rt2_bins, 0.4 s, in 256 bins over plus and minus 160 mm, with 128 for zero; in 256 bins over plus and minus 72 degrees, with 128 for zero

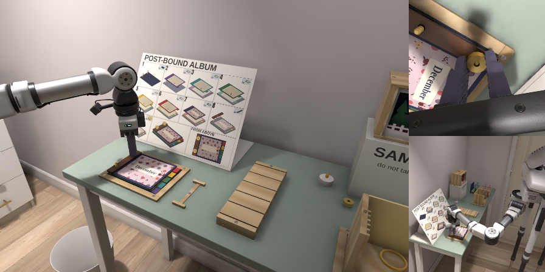R 712 100 40, -1 -1 -100, 83 56 -1, 21. Base. Camera 131 -333 468, 83 29 -48, 34 -94 1

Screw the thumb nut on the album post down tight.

0 128 128 128 129 127 45 255 128 128 128
